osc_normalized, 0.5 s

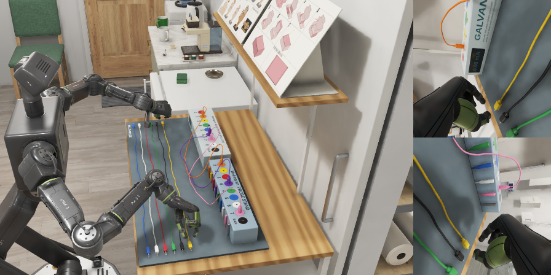R 521 -407 60, 0 -67 -74, 100 0 0, 8, tips 15 31 124, 15 63 125, 7 44 74, -10 40 66, -21 39 60. L 522 410 56, 0 67 -75, -100 0 1, 7, tips 15 -31 124, 16 -63 125, 7 -44 74, -10 -40 66, -21 -39 59. Base. Camera 342 -1471 1148, 18 82 -54, 98 -20 2

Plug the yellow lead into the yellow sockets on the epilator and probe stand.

[0.006, -0.010, -0.005, 0.000, 0.000, 0.000, 0.84, 0.000, 0.000, 0.000, 0.000, 0.000, 0.000, 0.000, 0.000, 0.000, 0.000, 0.000, 0.000, 0.000, 0.000, 0.000, 0.006, -0.010, 0.003, 0.000, 0.000, 0.000, 0.85, 0.000, 0.000, 0.000, 0.000, 0.000, 0.000, 0.000, 0.000, 0.000, 0.000, 0.000, 0.000, 0.000, 0.000, 0.000, 0.000, 0.000, 0.000]
